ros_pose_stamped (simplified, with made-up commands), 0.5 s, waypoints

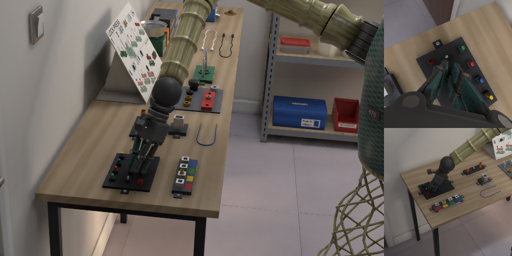R 815 -235 44, 41 12 -91, 30 -95 0, 12. Base. Camera 1312 1313 962, -35 -83 -44, -93 37 5
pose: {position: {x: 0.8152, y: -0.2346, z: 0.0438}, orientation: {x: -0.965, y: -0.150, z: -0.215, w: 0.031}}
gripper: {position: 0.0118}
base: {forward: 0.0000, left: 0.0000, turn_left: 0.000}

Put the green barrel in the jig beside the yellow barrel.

pose: {position: {x: 0.8027, y: -0.2343, z: 0.0741}, orientation: {x: -0.972, y: -0.089, z: -0.217, w: 0.019}}
gripper: {position: 0.0081}
base: {forward: 0.0002, left: 0.0000, turn_left: 0.000}
